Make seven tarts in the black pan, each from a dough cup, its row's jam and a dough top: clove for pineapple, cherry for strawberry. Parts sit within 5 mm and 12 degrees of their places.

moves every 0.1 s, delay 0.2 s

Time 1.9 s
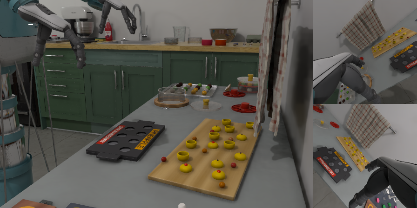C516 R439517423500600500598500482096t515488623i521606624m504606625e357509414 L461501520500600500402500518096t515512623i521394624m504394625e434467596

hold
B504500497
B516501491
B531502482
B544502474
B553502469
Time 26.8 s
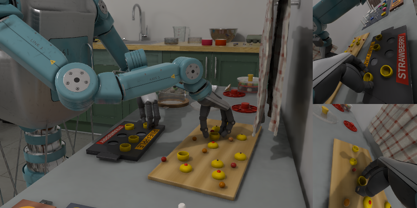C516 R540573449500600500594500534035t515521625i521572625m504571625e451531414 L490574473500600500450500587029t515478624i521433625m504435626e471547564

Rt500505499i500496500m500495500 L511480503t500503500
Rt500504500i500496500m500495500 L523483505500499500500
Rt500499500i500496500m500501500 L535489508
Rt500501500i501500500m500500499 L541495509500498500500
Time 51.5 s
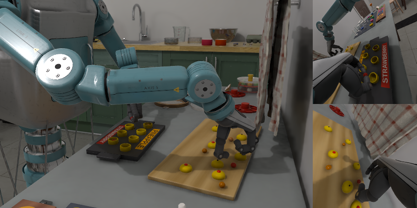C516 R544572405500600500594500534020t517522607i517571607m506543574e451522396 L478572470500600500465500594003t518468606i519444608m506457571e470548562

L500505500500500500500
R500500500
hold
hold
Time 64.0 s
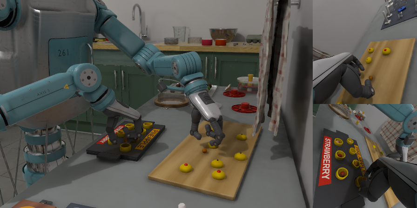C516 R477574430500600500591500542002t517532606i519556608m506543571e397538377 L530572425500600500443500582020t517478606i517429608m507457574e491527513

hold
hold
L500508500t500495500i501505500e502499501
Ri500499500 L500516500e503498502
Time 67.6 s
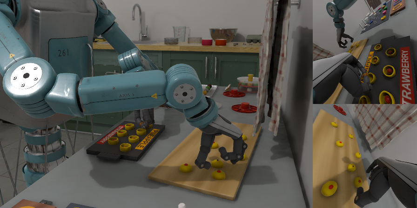C516 R533572394500600500594500534033t516514609i515580610m506543574e440525385 L486573459500600500450500587002t517467606i519444608m507457571e485541551

hold
hold
hold
R500508500t500505497i501495498 Li500501500
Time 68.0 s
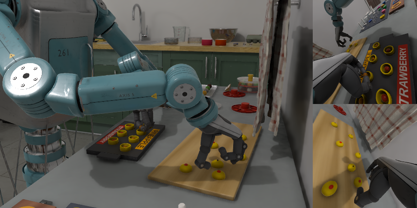C516 R533572394500600500594500534033t516514609i515580610m506543574e440525385 L486576459500600500450500587002t517467606i519444608m507457571e484541552

R500516500 Li500501500
R500518500 Lt500501500i500499500
R500514500t501505499i501497499 Lt500502500i500498499
R500510500i501495500 Lt500503500i500497499
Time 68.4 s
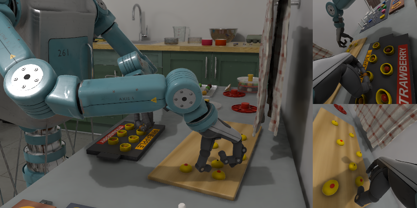C516 R533575394500600500594500534028t516517607i516576608m506543574e440526386 L486575459500600500450500587002t517467606i519444608m507457571e484541552

R500507500t501504500i501495500 Lt500504500i500497500
Ri500495500 L501497500t499508500i498490500m500500501
Ri500495500 L504494500t499512501i498485500m500500502
Rt500501500i500495500 L512492501t498513504i497482502
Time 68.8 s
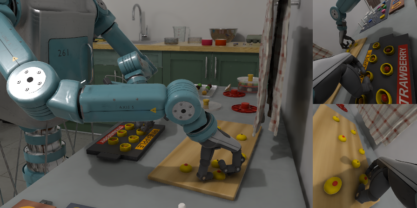C516 R533579394500600500594500534021t517522606i517572608m506543574e440527388 L486575459500600500450500587006t517470606i519441607m507457571e484541552

Rt499496500i500495500 L522492503500499500500t498511504
Ri500496500 L533494504t499505501i499493502m500500501
Ri500496501 L539496504500499500500
Ri501496501 L542499505500498500500
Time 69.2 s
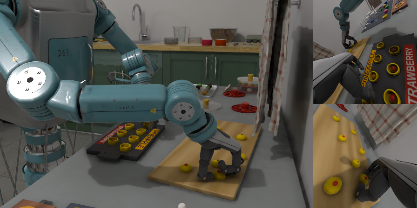C516 R533580394500600500594500534017t517523606i517566607m506543574e440527388 L491573460500600500450500586029t516484610i516423609m507457573e486539552

Ri500496500 L541500505
Ri500495500 L542500505500498500500
R500501500i500495500 L542500505500498500500e511487503
R500497500t500502500i500499500 L542499505
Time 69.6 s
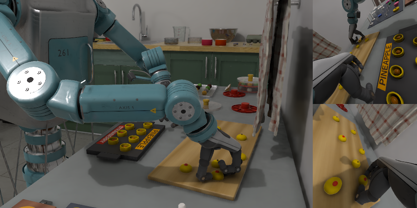C516 R533579394500600500594500534018t516519606i518562608m506543574e440527388 L508572462500600500448500585032t515486609i516421610m507457574e491535555

R499492501i500501500m500500498 L541500505500498499500
R496485504 L541500505
R491480509500499499500i500500499m500500497 L541500505500498500500
R482483519500498500500t500501500i500498499 L538500505499498500500
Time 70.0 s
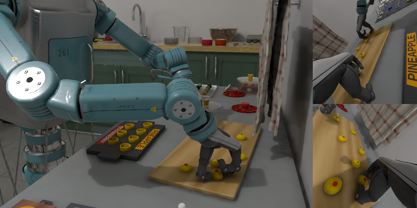C516 R533578394500600500594500534017t516520607i518561608m506543574e440527387 L525572464500600500446499584032t515486609i516421610m507457574e495530555

R473488528500497500500 L533500504
R466494535500497500500 L525500503500499499500
R462498539500497500500 L518500502
R460501541501497501500 L510500501
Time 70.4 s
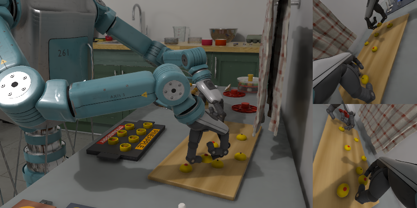C516 R526571402500600500593500537016t516521607i518561608m507543571e433529383 L541572466499600500444500583032t515486609i516421610m507457574e498526552

R461500541501497501500 L503500501500499500500
R461500541500497500500 L499500500
R461500541500497500500
R460500541501496501500e483509502 L500500500
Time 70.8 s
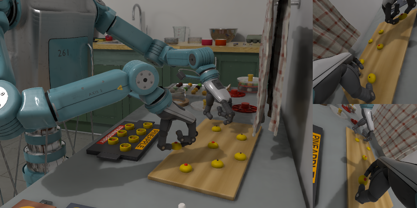C516 R509571418500600500592500540016t516521607i518561608m507543571e422535382 L546572467500600500443500582032t515486609i516421610m507457574e499525551

R461500540501496501500
R461500541500497500500
R461501541500497500500
R464501537500497501500
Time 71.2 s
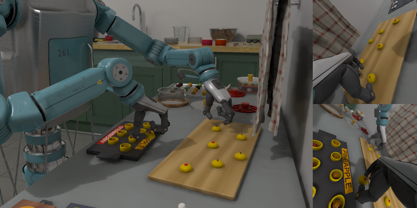C516 R492571435500600500589500545016t516521607i518561608m507543571e414540383 L546572467500600500443500582032t515486609i516421610m507457574e499525551

R469502532500497501500
R475504526
R481507520500498500500
R489509512
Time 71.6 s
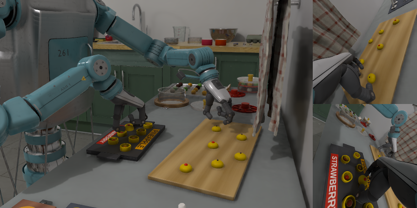C516 R477571450500600500588500548016t516521607i518561608m507543571e409545388 L546572467500600500443500582032t515486609i516421610m507457574e499525551

R495509506
R498508502
R499505500
R500503499
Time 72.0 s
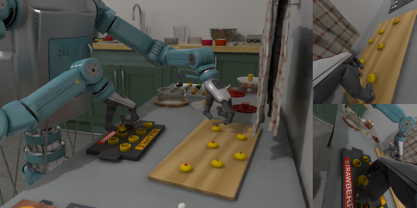C516 R472575456500600500587500550016t516521607i518561608m507543571e406548391 L546572467500600500443500582032t515486609i516421610m507457574e499525551

hold
hold
R502500500
R504500501
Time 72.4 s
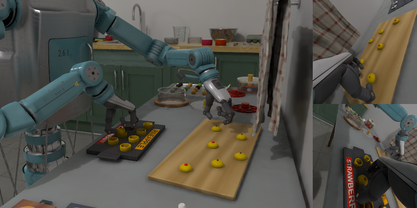C516 R472576456500600500587500550016t516521607i518560607m507543571e405548391 L546572467500600500443500582032t515486609i516421610m507457574e499525551

hold
hold
hold
Ri500499500 L500508500t501495498i501504498
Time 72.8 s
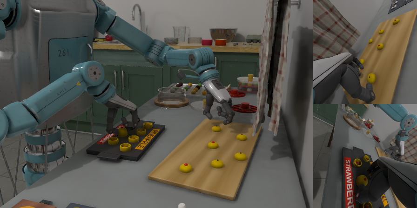C516 R473576457500600500587500550016t516521607i518560607m507543571e406548391 L546572467500600500443500582032t515486609i516421610m507457574e499525551

Ri500499500 L500516500
Rt500499500i500501500 L500518500i501504498
Rt500498500i500502500 L500514500t500497499i500503499
Rt500497500i500503500 L500510500t500496500i500505500
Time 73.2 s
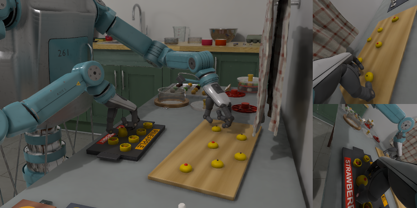C516 R473576457500600500587500550016t516521607i518560608m507543571e406548391 L546576467500600500443500582026t516482607i516424608m507457574e498526550

Rt499497500i499503500 L500507500i500505500
R500497500t498492506i498513500m500500501 Lt501497500i501505500
R501492500t499490510i498516502m500500502 Li501505500
R503484499501501500500t500494506i498514502m500500503 Li501505500
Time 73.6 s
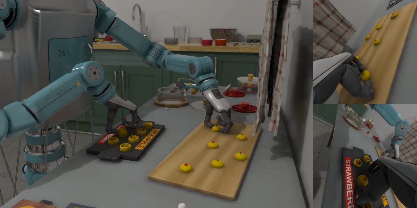C516 R473576457500600500587500550020t516518607i518563608m506543571e406548391 L546579467500600500443500582021t516478607i517429608m507457574e497528550

R507479497500503500500t500499500 Lt500497499i500505500
R518483491500504500500t500503495 Lt500496500i500505501
R530490485500506500500t500504495 Lt500497500i500502500
R536496481500507500500 Lt500501500m500500499
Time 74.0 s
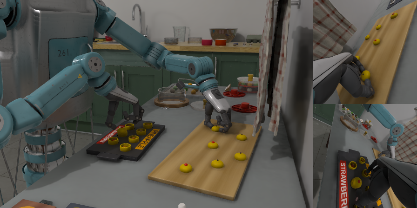C516 R475569456501600500588500547036t515511613i515580610m506543574e409547392 L546580467500600500443500582015t517476606i517435607m507457574e497528550

R537498481500507500500 Lt500501499i500500499m500500498
R537499481500506500500t500500499
R537500481500506500500 L500500500t500498500i500502500m500500498
R537500481500507500500 L500497500t500498500i500502500
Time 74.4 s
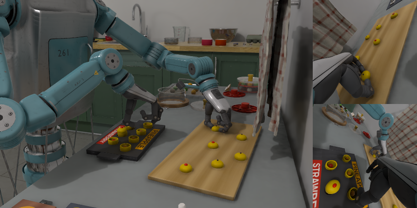C516 R489568448500600500592500539032t515514609i515580610m506543574e417545392 L546580467500600500443500582015t517476606i518435607m507457573e497528550

R537500481500507500500 L499492500
R537500481500506499500 L496485501
R537500481500506499500 L490481501500501500500
R536500481500507499500 L478483502500502500500
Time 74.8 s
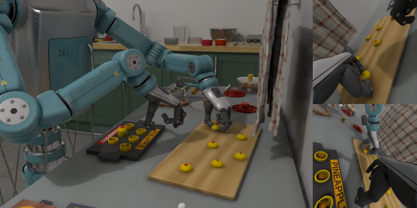C516 R505568440499600500595501530033t515514609i515580610m506543574e425542393 L546577467500600500443500582014t517475607i517435608m507457571e497528550

R536500481500507499500 L466488504500502500500e497500518
R536500481499506500500 L457494506500502500500
R537499481499507500500 L453497507500502500500
R537499481500507499500 L450500507500502501500
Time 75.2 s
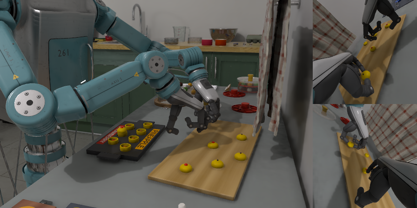C516 R521568432500600501598500521033t515514609i515580610m506543574e433539395 L535571468500600500445500583014t517475607i518435608m507457571e497527555

R537500481500507499500 L449500506500502501500
R537500481500506499500 L449500506500502501500
R536501482499506499500 L451501506500502500500
R533504483499507499500 L455502506500502500500
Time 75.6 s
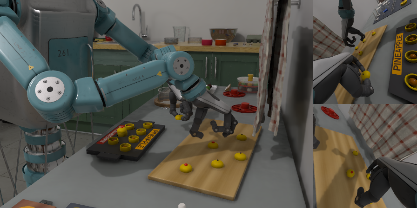C516 R536568424499600500599501511033t515514609i515580610m506543574e443533399 L514571471500600500447500585014t517475607i518436608m507457571e492531563

R528507485500507499500 L460503505501502501500
R520509489500505499500 L469505504501502501500
R512510494499504500500 L476507503
R505507498 L486508502500501500500
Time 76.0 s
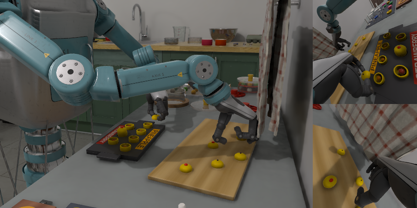C516 R549570418500600501600500502033t515514609i515580610m506543574e453525405 L496572473500600500449500586014t517475607i518436608m507457571e486535566

L493509501
R500501500500500499500 L498507500
L500505499
hold
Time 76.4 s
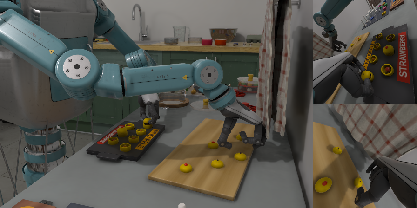C516 R551572417500600500600500500033t515514609i515580610m506543574e456523408 L491575474500600500450500587014t517475606i518436608m507457571e483538567

L500501500
hold
hold
hold
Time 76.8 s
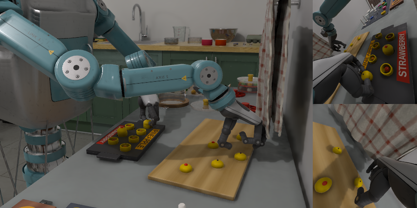C516 R551572417500600500600500500033t515514609i515580610m506543574e455523408 L491576474500600500450500587014t517475606i518436608m507457571e483538567

hold
hold
hold
hold
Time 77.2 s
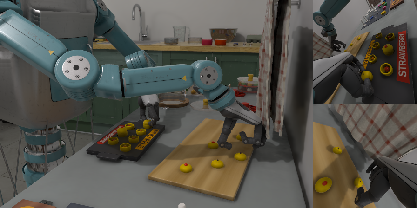C516 R551572417500600500600500500033t515514609i515580610m506543574e455523408 L491576474500600500450500587014t517475606i518436608m507457571e483538567

R500508500t501504498i501496498
R500515499t501505498i501495498 Li500501500
R500518500 Lt500501500i500499500
R500515500t501504499i501497499 Lt500502500i500498500
R500510500t501504500i501495500 Lt500503500i500497500
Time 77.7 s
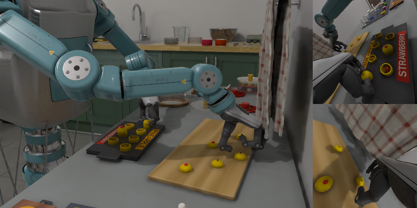C516 R551574417500600500600500500030t516516608i516578609m506543574e455523409 L491576474500600500450500587014t517475606i518436608m507457571e483538567

R500506500 L500499500t500503500i500497500
R500503500t500503500i500495500 L500496500t499506500i499492500m500500501
Ri500495500 L501492500t498511505i498488502m500500502e505495500
Ri500495500 L504485499500499500500t498508503e509493497
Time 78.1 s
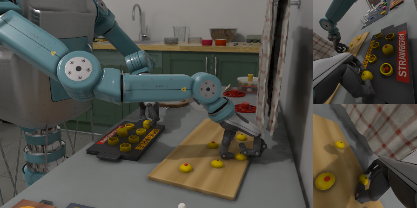C516 R551579417500600500600500500021t517521607i517572608m506543574e456524410 L491576474500600500450500587018t517477606i517433608m507457571e483538567

Rt501503500i501495501 L509479497500498500500t499504501m500500502
Rt501503500i501495501 L521483492500497500500
Rt501504500i501495500 L533490487500497500500i500499500
Rt500501499i500499499 L540496485500496500500
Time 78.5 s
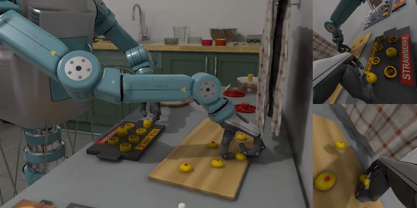C516 R551580417501600500600499500017t516523606i517567607m506543574e456524410 L492571473500600500450500586032t515487610i516422610m507457573e486536566

Rt500501499i500498499m500500499 L541499485500496500500
Rm500500498 L541500486500496500500
R499501500 L541500486500496500500
R499497500t500501500m500500498 L542499485499496500500
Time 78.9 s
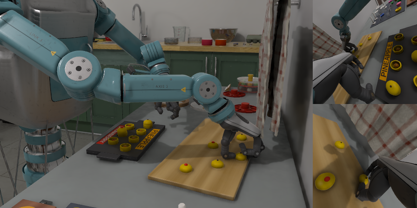C516 R551580417501600500600499500014t517525606i518565607m506543574e456524410 L508567468500600500445500583033t515486609i516420610m507457574e491533560

R498492500 L541500485499496499500
R495485502500499500500 L540500485500496499500
R489481505500498500500 L540499485500496499500
R476483510500496500500e480514479 L541499486500496499500e510487476
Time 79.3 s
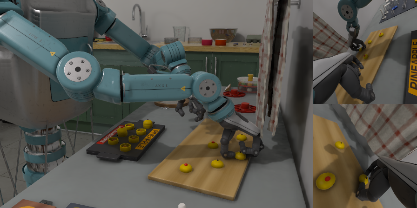C516 R551578417500600500600500500014t517525606i518564608m507543571e455524409 L525567462499600500440500580033t515486609i516420610m507457574e495530551

R464488515500495500500 L541500486500496499500e510486475
R454494518501495501500 L541500485500496500500
R449498521501495501500 L540501485499496500500
R447500521500495501500 L537503487499496499500
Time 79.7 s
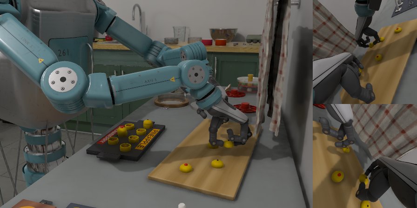C516 R542572420501600499600499505013t517525606i518564608m507543571e447530402 L542567456500600501436499577033t515486609i516420610m507457574e499525541

R447501522500495501500 L532507489500496499500
R447501522500495501500 L522510492500496499500
R447501522500494501500 L513511496
R447500522501494501500 L506507499
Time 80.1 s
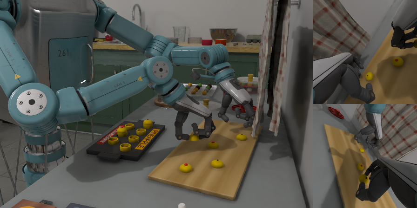C516 R520571429501600500599500511013t517525606i518564607m507543571e432540395 L558569450499600500431499573033t515486609i516420610m507457574e501520528

R448500522501495501500
R453501520500495500500
R458503517500495500500 L499501500500499500500
R467505513500496501500
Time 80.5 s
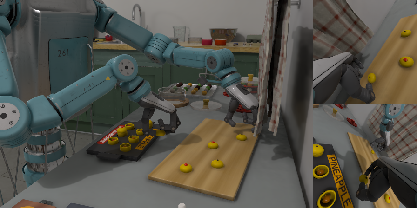C516 R498571438500600500598500519013t517525606i518564607m507543571e418545392 L561571449500600500430500571033t515486609i516420610m507457574e500519523

R475506510500497501500
R485509507
R493510504
R498508501
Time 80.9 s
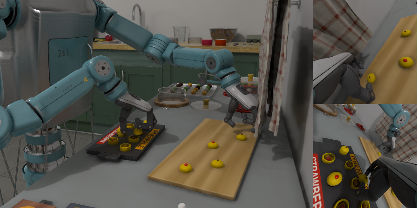C516 R483573444500600500597500525013t517525606i518564607m507543571e408547391 L561572449500600500429500571033t515486609i516420610m507457574e500519524

R500505500
hold
R500501500
hold
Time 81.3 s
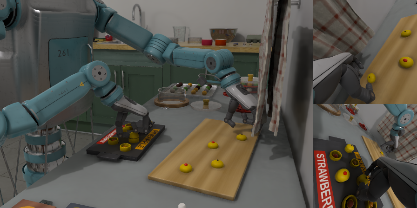C516 R481576445500600500597500525013t517525606i518564607m507543571e406548391 L561572449500600500429500571033t515486609i516420610m507457574e500519524

hold
hold
hold
hold
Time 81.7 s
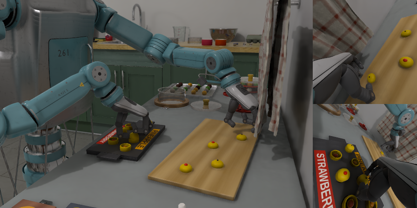C516 R481576445500600500597500525013t517525606i518564607m507543571e406548391 L561572449500600500429500571033t515486609i516420610m507457574e500519524

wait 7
L500508500t501499499i500501499
Ri500499500 L500516500t501495498i501505498
Rt500499500i500501500 L500518500
L500514499t501495499
Rt500498500i500502500 L500510500t501496499i501505499
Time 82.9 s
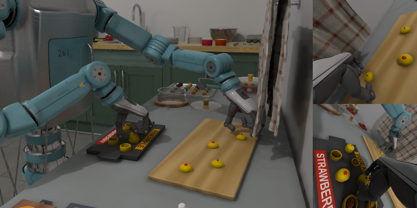C516 R481576445500600500597500525013t517525606i518564608m507543571e406548391 L561576449500600500429500571029t516484607i516423609m507457574e500520523

Rt500497500i500503500e501497497 L500506500t501496500i501505500
R500496500t499496500i499504500 L500503500i500505500
R500491499t498491502i498511500m500500502 Lt500498500i500505500
R503484498t498491504i498512502 L500501500t500498500i500505500
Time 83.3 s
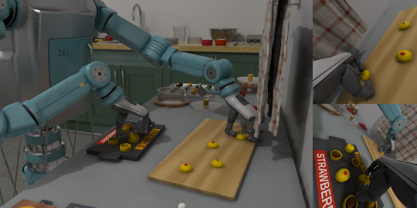C516 R481576445500600500597500525017t517523606i518567608m507543571e406548391 L561579449500600500429500571021t517479607i517429608m507457574e498521521

R508480495500499500500t499494502m500500503 Lt500498500i501505500
R518483487 Lt500497500i500505501
R529490479500499500500 Lt500496500i500505501
R535496475501498500500 Lt500500499i500501499
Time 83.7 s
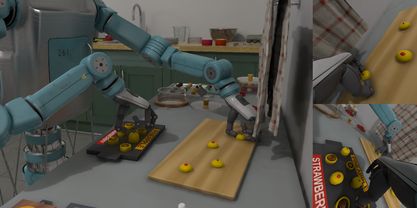C516 R484569443500600500597500526032t515514609i516579609m507543573e409546390 L561580449500600500429500571016t517476607i518434607m507457574e498520521

R536499475 Lt500498499i500502499m500500499
R535500474500499500500 Lm500500498
R535500475500499500500 L500500500m500500497
R535500475500498500500 L500497500
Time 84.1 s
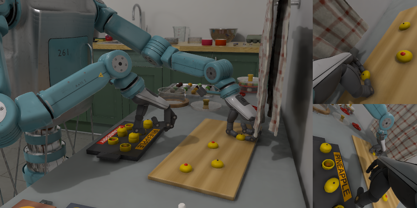C516 R498568433500600500596500528033t515514609i516579610m507543574e417542387 L561580449500600500429500571014t517475606i518436607m507457573e498520521

R535500475 L500492500
R535500475499499499500 L497484501500501500500
R535500475500499499500 L492479501500502500500
R535500475500498499500 L480480503500502500500
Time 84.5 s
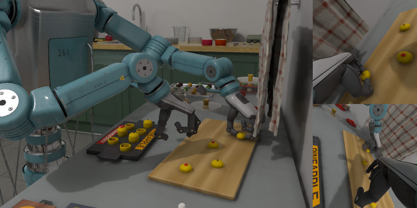C516 R513568422499600500595501530033t515514609i516579610m507543574e425537386 L561577449500600500429500571013t517474606i518436608m507457571e499520521

R535501475 L468484505500503500500
R532503477499499500500 L457491507500503500500e498514532
R527506480499499500500 L452496507500503500500e496514530
R519510486 L449500507500503501500
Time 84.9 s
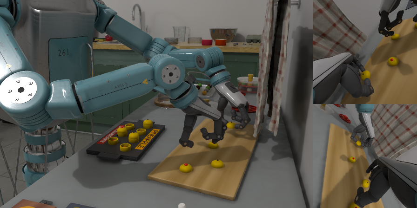C516 R528568412500600500595500532033t515514609i516579610m507543574e435531388 L551570450501600500432501573013t517474606i518436608m507457571e499523530

R511511492500499499500 L448500507500503501500
R504507496 L448500507500503501500
L449500507501503501500
L449501508501503501500
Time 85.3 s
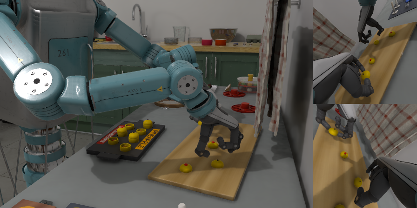C516 R535572407500600500594500534033t515514609i516579610m507543574e442528390 L530569453501600500435501576013t517474606i518436608m507457571e497529541

L449501507500503500500
L449501507500503500500
L450501507500503501500e490509507
L454502507500504501500
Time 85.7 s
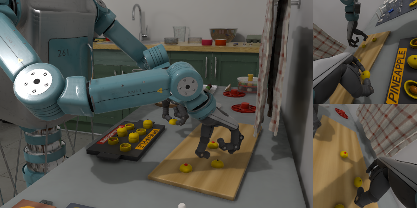C516 R535572407500600500594500534033t515514609i516579610m507543574e442528391 L508569456501600499438501579013t517474606i518436608m507457571e491535547

L460504506
L469508504501502500500
L479510502501502500500
L489511501
